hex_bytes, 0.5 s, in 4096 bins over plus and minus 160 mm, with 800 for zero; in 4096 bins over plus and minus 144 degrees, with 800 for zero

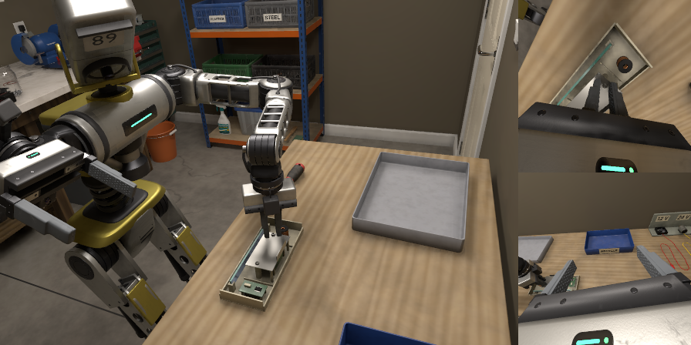R -236 277 406, 84 42 -34, -31 -14 -94, 110. L -25 565 682, 0 100 0, 99 0 12, 16. Base. Camera 622, -5 51 86, 100 10 0

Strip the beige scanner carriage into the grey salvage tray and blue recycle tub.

800800800800800800000803806800801800828FF5800800800
